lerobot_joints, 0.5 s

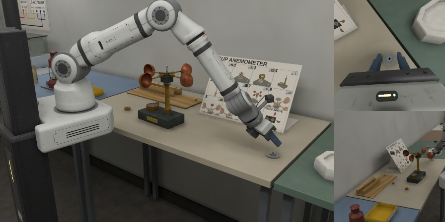R joints 55 58 87 92 24 58, 551 -541 65, 65 -20 -73, -29 -96 1, 44. Torso joints 606. Base. Camera -444 -1187 594, 58 74 -34, 78 -63 -2
{"j1.pos": 55.0, "j2.pos": 57.8, "j3.pos": 86.6, "j4.pos": 91.6, "j5.pos": 24.5, "j6.pos": 58.4, "grip.pos": 40, "t1.pos": 606.2, "forward.pos": 0.0, "left.pos": 0.0, "turn_left.pos": 0.0}

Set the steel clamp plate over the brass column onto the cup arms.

{"j1.pos": 54.5, "j2.pos": 60.8, "j3.pos": 84.8, "j4.pos": 94.6, "j5.pos": 24.3, "j6.pos": 55.4, "grip.pos": 40, "t1.pos": 606.2, "forward.pos": 0.1, "left.pos": 0.0, "turn_left.pos": 0.0}
